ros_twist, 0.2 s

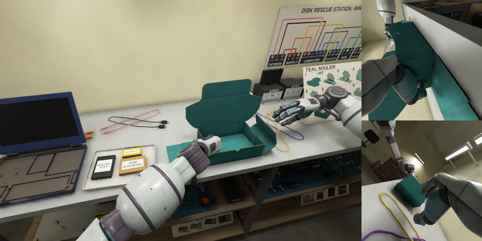R 811 -273 90, 20 67 -72, -20 74 64, 67, tips 22 14 153, 30 102 155, 6 102 155. L 822 114 37, 90 8 -43, -9 100 0, 0, tips 25 -43 134, 28 -61 135, 8 -57 78. Base. Camera 249 325 586, 80 -16 -58, -21 -98 -2

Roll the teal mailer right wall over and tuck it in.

right_twist: {linear: {x: -0.001, y: 0.065, z: -0.001}, angular: {x: 0.02, y: -0.06, z: 0.00}}
right_gripper: {position: 0.067}
right_thumb: {thumb_x: 0.000, thumb_y: 0.000, thumb_z: 0.000}
right_index: {index_x: 0.000, index_y: 0.000, index_z: 0.000}
right_middle: {middle_x: 0.000, middle_y: 0.000, middle_z: 0.000}
left_twist: {linear: {x: 0.003, y: 0.002, z: 0.005}, angular: {x: 0.00, y: 0.00, z: 0.00}}
left_gripper: {position: 0.000}
left_thumb: {thumb_x: 0.000, thumb_y: 0.000, thumb_z: 0.000}
left_index: {index_x: 0.000, index_y: 0.000, index_z: 0.000}
left_middle: {middle_x: 0.000, middle_y: 0.000, middle_z: 0.000}
cmd_vel: {linear: {x: 0.000, y: 0.000}, angular: {z: 0.00}}
